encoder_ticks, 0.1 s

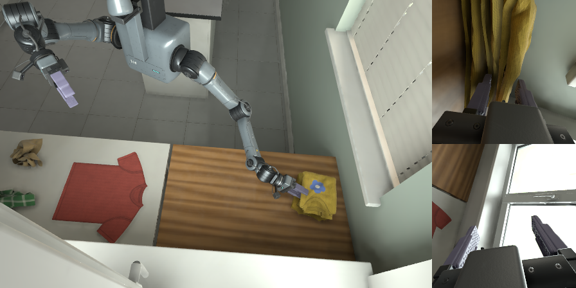R joints 116 8 -58 58 -71 13 -2, 576 121 1416, 33 82 -47, 17 44 88, 93. L joints -17 46 27 65 36 -47 141, 215 946 835, -10 95 -29, -3 29 96, 44. Torso joints 346. Base. Camera 904 759 2093, -49 -21 -84, -46 89 5
3372,2138,1390,2706,1242,2199,2030,93,1853,2567,2358,2785,2456,1518,3650,44,346,0,0,2048

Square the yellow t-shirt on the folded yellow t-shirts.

3372,2138,1390,2706,1242,2199,2029,93,1853,2569,2362,2785,2452,1518,3648,44,346,0,0,2048
